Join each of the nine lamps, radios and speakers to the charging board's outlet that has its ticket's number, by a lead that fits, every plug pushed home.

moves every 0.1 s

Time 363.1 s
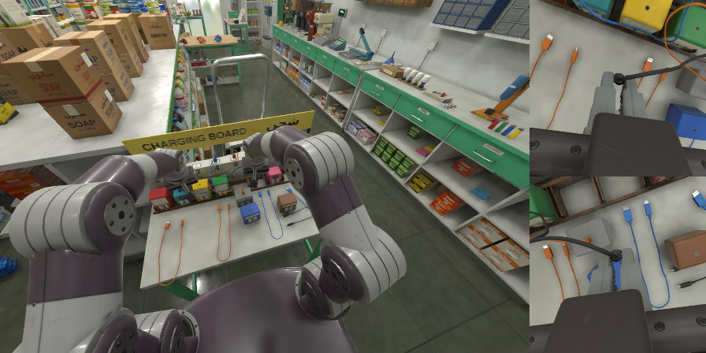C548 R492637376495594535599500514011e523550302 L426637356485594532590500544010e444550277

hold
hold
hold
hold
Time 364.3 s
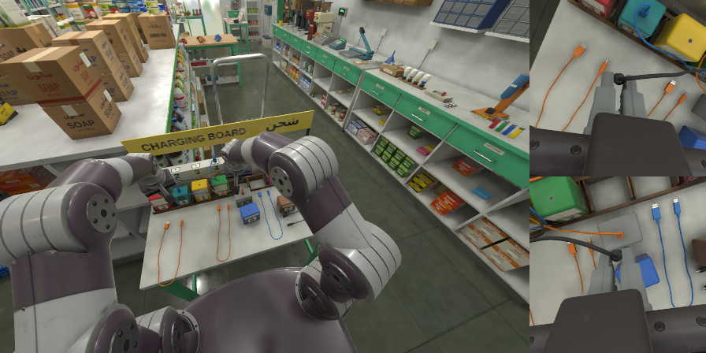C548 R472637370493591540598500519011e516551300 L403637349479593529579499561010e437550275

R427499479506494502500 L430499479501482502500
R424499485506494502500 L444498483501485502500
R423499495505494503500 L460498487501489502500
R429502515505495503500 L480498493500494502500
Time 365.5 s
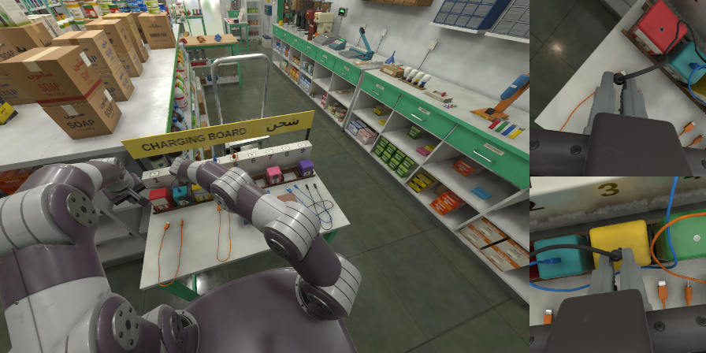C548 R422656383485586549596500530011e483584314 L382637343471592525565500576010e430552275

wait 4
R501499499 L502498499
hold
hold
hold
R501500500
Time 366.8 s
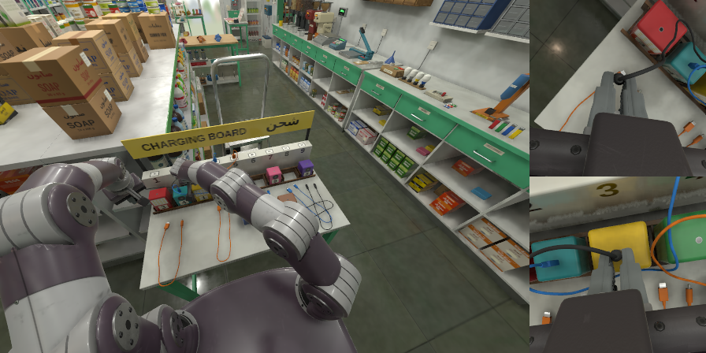C548 R422658383485586548596500530011e482585315 L382637343471592525565500576010e430552275

R502503501
R501504500
R501504500
R501504499
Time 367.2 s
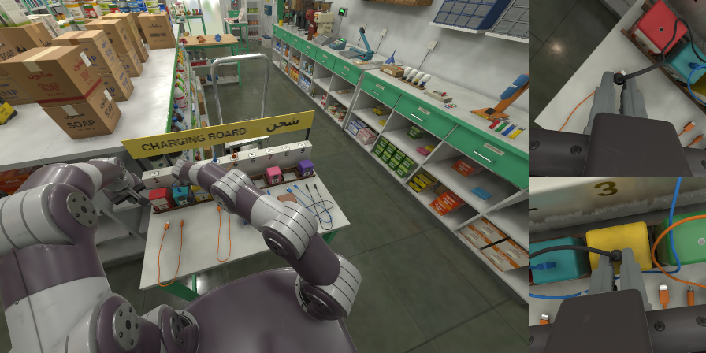C548 R422660384485586548596500530011e482587315 L382637343471592525565500576010e430552275

R502504499
R502504499
R502505499500500500500
R502506499
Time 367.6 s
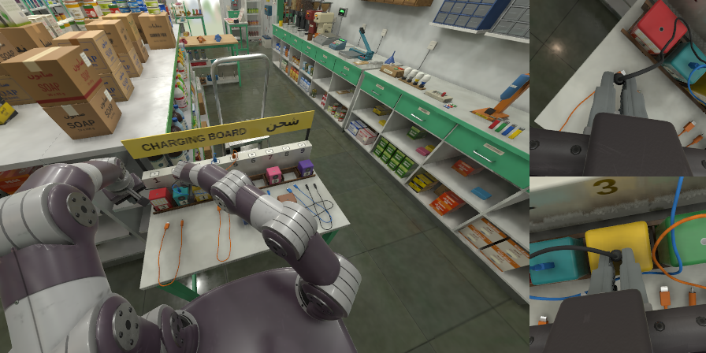C548 R422661384484586549595500530011e482587315 L382637343471592525565500576010e430552275

R502507499
R502509499
R502510499
R502509499
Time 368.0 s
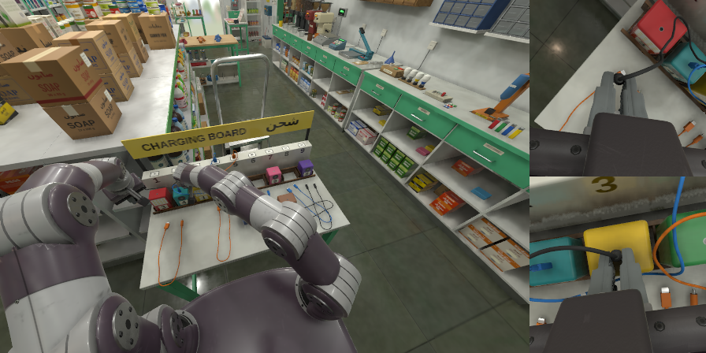C548 R422662384484585550595500530011e482588316 L381637343471592525565500576010e430552276

L501499500
hold
R502505499
R502504499
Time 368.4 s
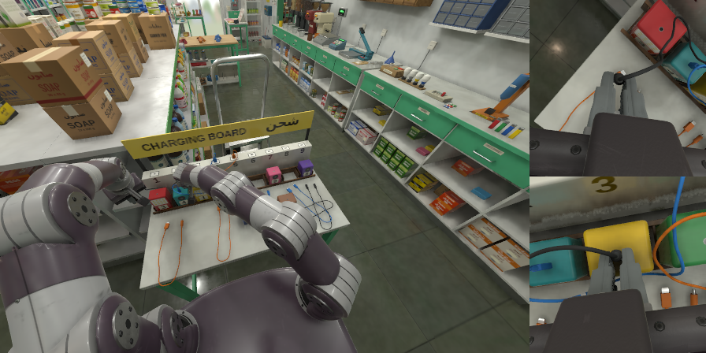C548 R422663384484585550595500530011e482588316 L381637343471592525565500576010e430552276

hold
hold
R502502499499500500515
R502500499 L501499500
R502498499 L502499503501502500500
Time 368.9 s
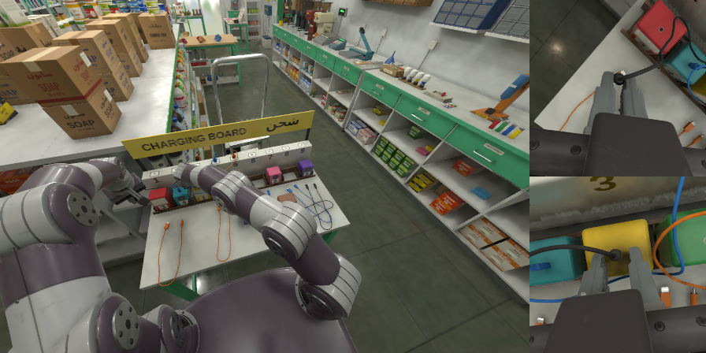C548 R423663384485586549595500530026e482588315 L382637343471592525565500576010e430552275

R502494497 L504498509501506501500
R504487490 L507498528504517502500
R508478484 L509498550506527504500
R518469479499500499500 L509498565507531505500
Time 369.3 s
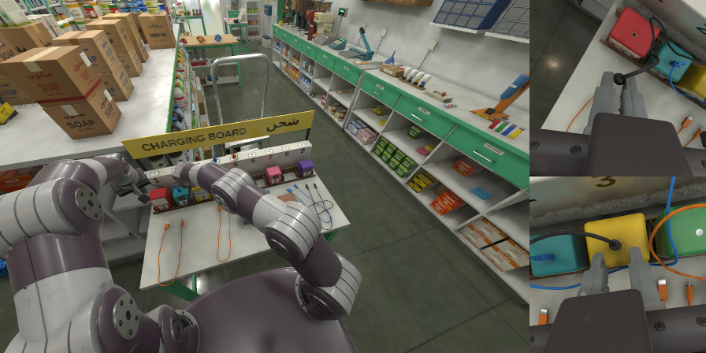C548 R424658381484586549595501530026e484582313 L384637355475590535581499559010e428554280

R532464478498500499500 L506498572508531504500
R552465482496500498500 L499502572507522503500
R567471487494501497500 L491507564505511502500
R574477492493501497500 L491516547503504501500
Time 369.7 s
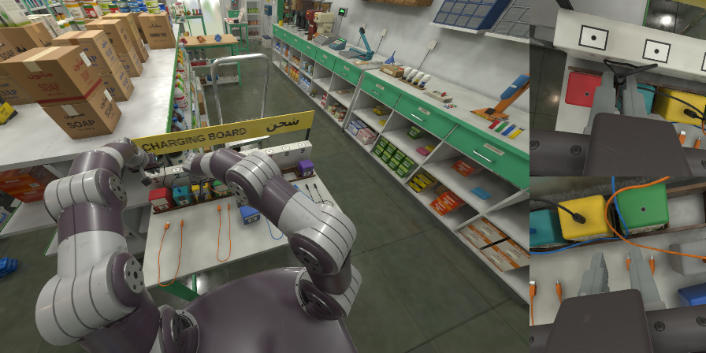C548 R443644373486588545595500530026e499563306 L383639384485587547595500531010e421568298

R574481495493501497500 L493522530
R565485496493501497500 L496519513
R553488497494501498500 L497514502
R533492498 L493507497
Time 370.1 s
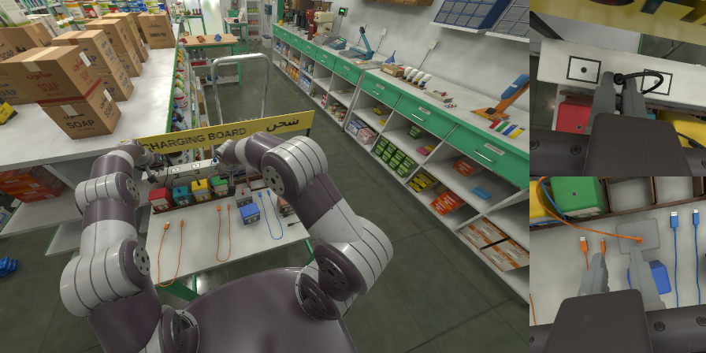C548 R470638372488592537596501530026e515552301 L380647392485586549595499530010e418578304

R515496499 L489503495
R505499499 L485500495
L484499494
R501499499 L486498494
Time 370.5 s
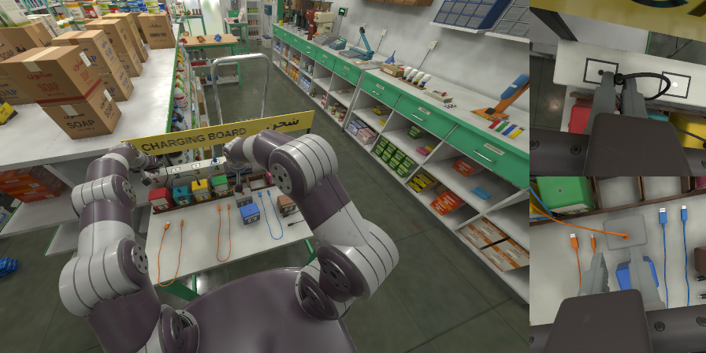C548 R474637371489592536596500529026e517551301 L374648390486586549595499530010e415579303

L488498495
L493499497
hold
L500499499
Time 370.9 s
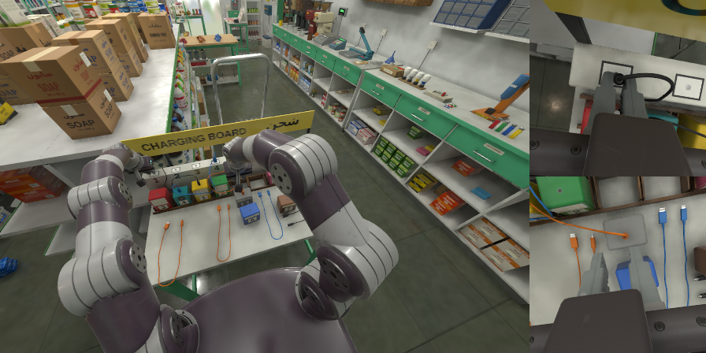C548 R474637372489592536596500529026e516551301 L370648389485586549595499530010e413580303

hold
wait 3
L501500500
hold
L500500500
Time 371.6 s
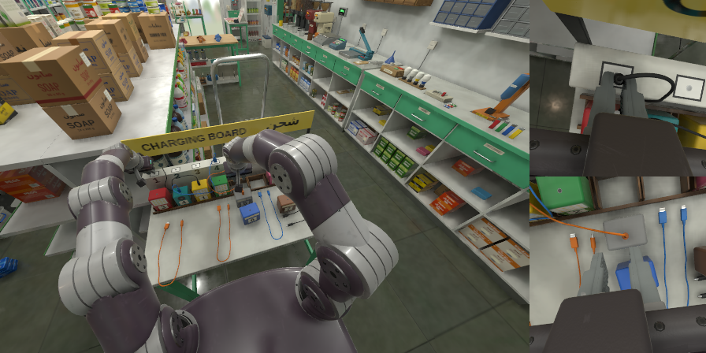C548 R474637372489592536596500529026e516551301 L370648390485586549595499530010e413580303

L500501500
L501503500
L501503499
L501504499
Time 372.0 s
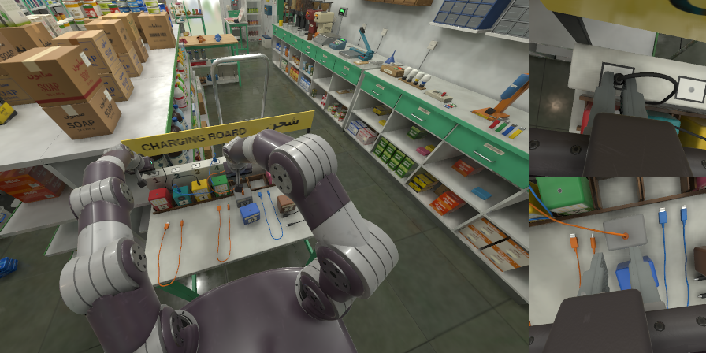C548 R474637372489592536596500529026e516551301 L370650390485586549595499530011e412581304

L501504499
L501505499
L501506499
L501507499
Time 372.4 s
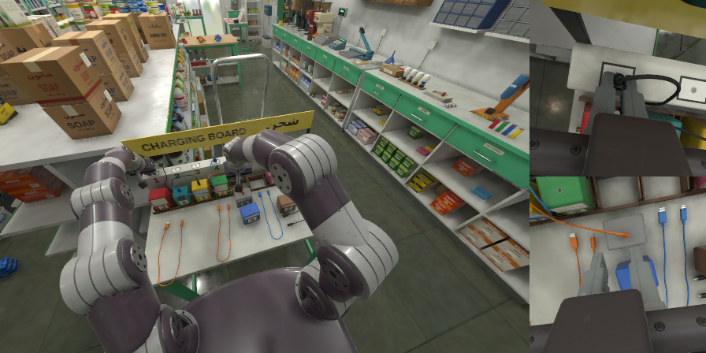C548 R474637372489592536596500529026e516551301 L370651390485585550595499530010e412582304

L501508499
L501510499
L501510499
hold
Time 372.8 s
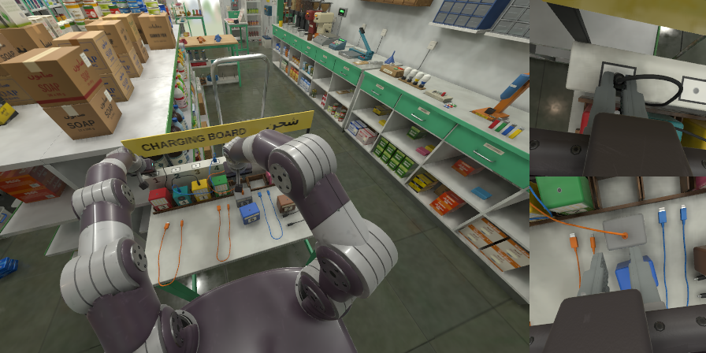C548 R474637372489592536596500529026e516551302 L369652391485585550595500530010e412583305

hold
L501504498
L501503498
hold
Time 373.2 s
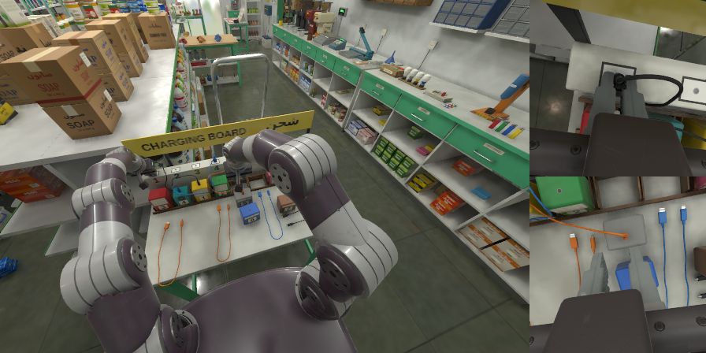C548 R474637372489592536596500529026e516551301 L370652390485585550595499530010e412582304

hold
L501501499499501500515
R501499499 L501499498
R506499500500501499500 L501496499
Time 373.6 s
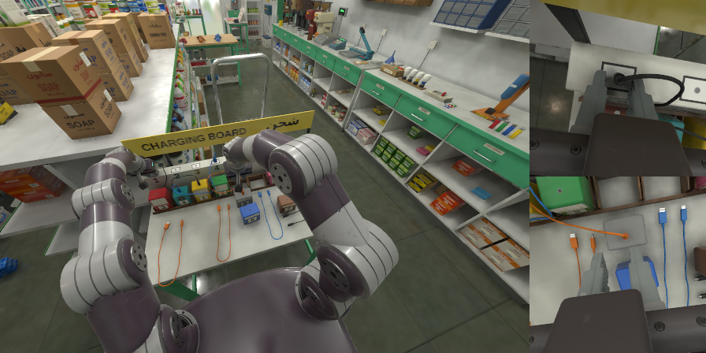C548 R474637372489593536596500529026e517551301 L370652390485586549596500529025e412583304

R515499502499503499500 L502494497
R534500506498508500500 L504486491
R549499510498512500500 L507478483
R541499507499510500500 L517471475499499500500
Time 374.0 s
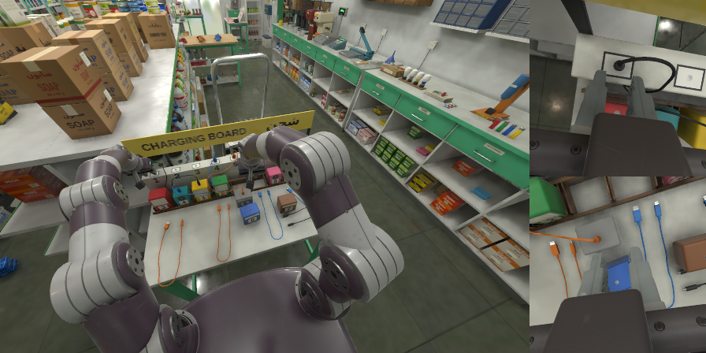C548 R489637375494594535599500517026e521550301 L372646385485586549596500529025e414577300

R523499503499505499500 L528469469498498499500
R510499501500502499500 L544475465496497498500
L558485465494496498500
L567493467493495498500
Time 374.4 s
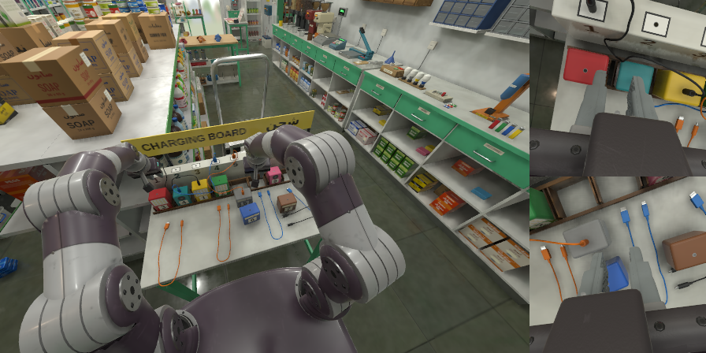C548 R493637376495594535599500514026e523549301 L388637373484588545594500533025e426559289

L570498469492495497500
Re500499501 L569500470492495497500e532486479
L565500471493495497500
L553499476494496497500
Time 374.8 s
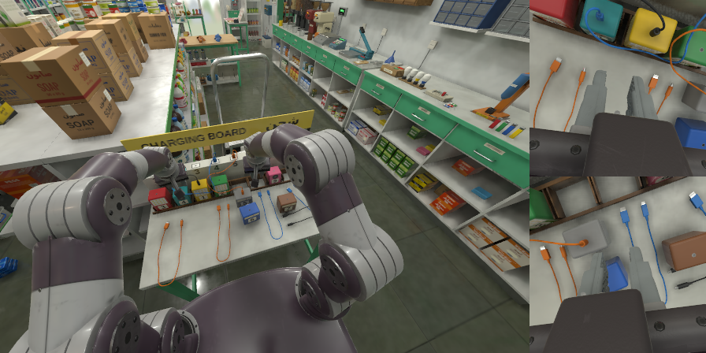C548 R492637376496594535599500514026e522549302 L420636359484593534591500541025e440552280

L538499483496497498500
L521500490
hold
L502500499499500499500
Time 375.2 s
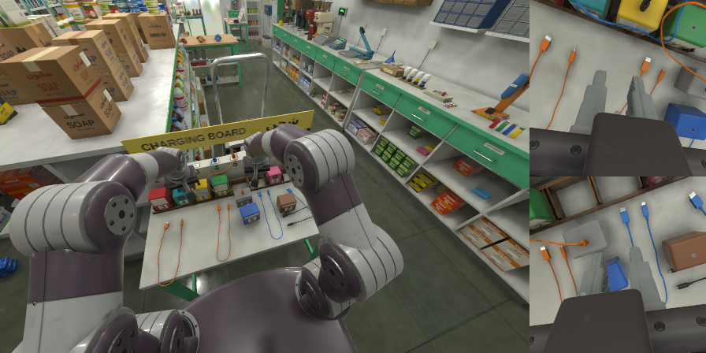C548 R492637376495594535599500514026e522549302 L427636356484594532590501543025e444550277

L501500499499500499500
hold
hold
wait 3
L499499499
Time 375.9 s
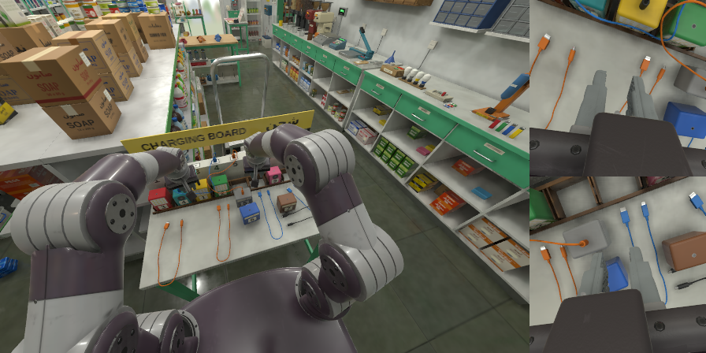C548 R492637376495594535599500514026e522549302 L427637356485594531590500543025e443550277

hold
hold
hold
R506500499499500500514 L486500491500496500500
